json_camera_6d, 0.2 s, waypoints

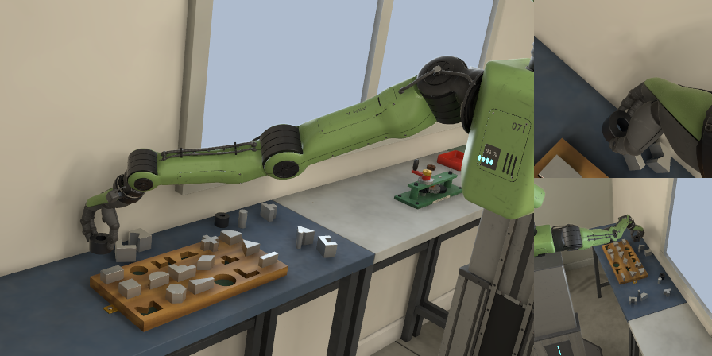R -364 134 1486, -11 92 38, -80 -31 51, 42, tips 15 18 124, 24 76 125, 6 76 125, -10 43 56. Camera 786, 12 -92 -37
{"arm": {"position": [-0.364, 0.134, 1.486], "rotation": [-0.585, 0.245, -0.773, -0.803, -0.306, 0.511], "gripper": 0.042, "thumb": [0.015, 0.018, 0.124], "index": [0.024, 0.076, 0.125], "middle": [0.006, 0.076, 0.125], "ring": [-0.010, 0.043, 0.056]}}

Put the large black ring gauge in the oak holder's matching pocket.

{"arm": {"position": [-0.360, 0.112, 1.477], "rotation": [-0.583, 0.243, -0.776, -0.805, -0.302, 0.511], "gripper": 0.027, "thumb": [0.017, 0.046, 0.117], "index": [0.022, 0.061, 0.122], "middle": [0.006, 0.061, 0.120], "ring": [-0.010, 0.043, 0.056]}}
